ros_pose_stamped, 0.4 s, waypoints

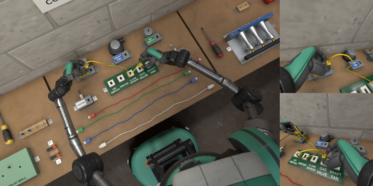R 591 -79 85, 0 67 -74, 100 -1 0, 5, tips 15 33 124, 16 60 125, 7 45 62, -10 43 56, -22 42 51. L 709 177 87, 1 -70 -72, -100 1 -1, 5, tips 15 -33 124, 16 -62 125, 7 -45 64, -10 -42 57, -22 -41 52. Base. Camera 279 103 1070, 18 -10 -98, -48 -88 0
right_pose: {position: {x: 0.5912, y: -0.0789, z: 0.0854}, orientation: {x: -0.662, y: -0.658, z: -0.254, w: 0.254}}
right_gripper: {position: 0.0049}
right_thumb: {thumb_x: 0.0153, thumb_y: 0.0329, thumb_z: 0.1239}
right_index: {index_x: 0.0155, index_y: 0.0604, index_z: 0.1252}
right_middle: {middle_x: 0.0065, middle_y: 0.0451, middle_z: 0.0623}
right_ring: {ring_x: -0.0100, ring_y: 0.0432, ring_z: 0.0562}
right_little: {little_x: -0.0219, little_y: 0.0417, little_z: 0.0511}
left_pose: {position: {x: 0.7093, y: 0.1767, z: 0.0875}, orientation: {x: 0.652, y: -0.658, z: 0.270, w: 0.263}}
left_gripper: {position: 0.0053}
left_thumb: {thumb_x: 0.0150, thumb_y: -0.0330, thumb_z: 0.1242}
left_index: {index_x: 0.0159, index_y: -0.0618, index_z: 0.1253}
left_middle: {middle_x: 0.0066, middle_y: -0.0448, middle_z: 0.0641}
left_ring: {ring_x: -0.0102, ring_y: -0.0420, ring_z: 0.0569}
left_little: {little_x: -0.0217, little_y: -0.0412, little_z: 0.0517}
base: {forward: 0.0000, left: 0.0000, turn_left: 0.000}

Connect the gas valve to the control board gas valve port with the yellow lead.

right_pose: {position: {x: 0.5909, y: -0.0720, z: 0.0788}, orientation: {x: -0.662, y: -0.658, z: -0.254, w: 0.254}}
right_gripper: {position: 0.0000}
right_thumb: {thumb_x: 0.0163, thumb_y: 0.0474, thumb_z: 0.1191}
right_index: {index_x: 0.0176, index_y: 0.0462, index_z: 0.1201}
right_middle: {middle_x: 0.0065, middle_y: 0.0451, middle_z: 0.0622}
right_ring: {ring_x: -0.0101, ring_y: 0.0434, ring_z: 0.0560}
right_little: {little_x: -0.0214, little_y: 0.0411, little_z: 0.0511}
left_pose: {position: {x: 0.7091, y: 0.1712, z: 0.0806}, orientation: {x: 0.652, y: -0.658, z: 0.267, w: 0.264}}
left_gripper: {position: 0.0000}
left_thumb: {thumb_x: 0.0159, thumb_y: -0.0388, thumb_z: 0.1223}
left_index: {index_x: 0.0168, index_y: -0.0559, index_z: 0.1234}
left_middle: {middle_x: 0.0066, middle_y: -0.0448, middle_z: 0.0645}
left_ring: {ring_x: -0.0104, ring_y: -0.0421, ring_z: 0.0567}
left_little: {little_x: -0.0213, little_y: -0.0412, little_z: 0.0517}
base: {forward: 0.0001, left: -0.0001, turn_left: 0.000}
